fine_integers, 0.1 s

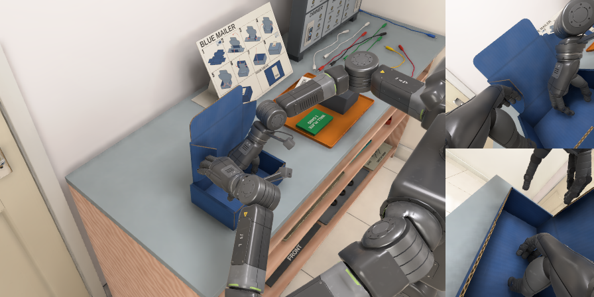R 496 44 18, -1 -3 -100, 26 97 -3, 45, tips 15 17 125, 21 76 125, 4 78 125, -13 77 122, -27 79 109. L 482 178 135, 39 -13 -91, -87 27 -41, 85, tips 15 4 125, 22 -95 125, 4 -97 125, -13 -97 122, -27 -96 107. Base. Camera 28 738 952, 45 -56 -69, -78 -63 0
49568,4449,1815,-4071,-31133,486,4496,1511,1690,12480,2113,7603,12508,376,7771,12512,-1273,7727,12187,-2740,7940,10923,48162,17812,13493,-16903,22968,-5047,8452,1526,367,12451,2205,-9510,12540,374,-9660,12522,-1275,-9703,12178,-2749,-9610,10653,0,0,0

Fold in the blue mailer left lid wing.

49385,4286,911,-4053,-31050,841,5040,1520,1677,12480,2119,8573,12608,372,7856,12566,-1272,7743,12189,-2809,8001,10922,50858,15199,13539,-18343,21183,-4918,8545,1509,396,12454,2288,-9837,12465,378,-9676,12522,-1271,-9719,12176,-2768,-9775,10665,7,-3,0
